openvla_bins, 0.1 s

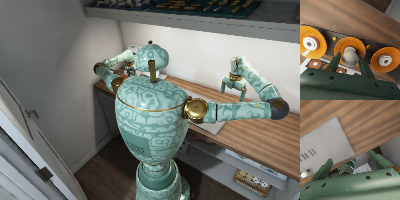R 474 -23 1042, 10 78 61, 56 47 -69, 110. L -155 -206 1593, 11 77 62, -89 -20 41, 54. Base. Camera 1772, -10 -77 -63

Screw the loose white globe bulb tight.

128 128 128 128 128 128 255 128 128 128 124 96 103 125 128 128 128
